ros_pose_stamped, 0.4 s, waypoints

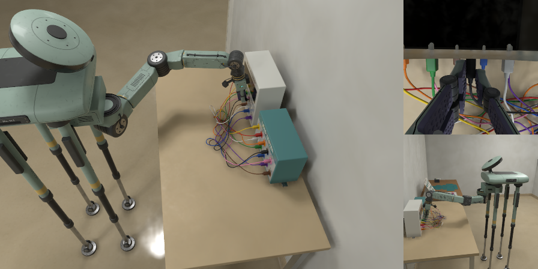R 863 178 120, 24 0 -97, 1 -100 0, 12. Base. Camera 493 -907 1175, 9 63 -77, 99 -14 0
pose: {position: {x: 0.8627, y: 0.1776, z: 0.1196}, orientation: {x: -0.993, y: -0.004, z: -0.119, w: 0.000}}
gripper: {position: 0.0117}
base: {forward: 0.0000, left: 0.0000, turn_left: 0.000}

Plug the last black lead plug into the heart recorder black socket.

pose: {position: {x: 0.8811, y: 0.1773, z: 0.1192}, orientation: {x: -0.993, y: 0.003, z: -0.120, w: 0.000}}
gripper: {position: 0.0006}
base: {forward: -0.0001, left: 0.0000, turn_left: 0.000}
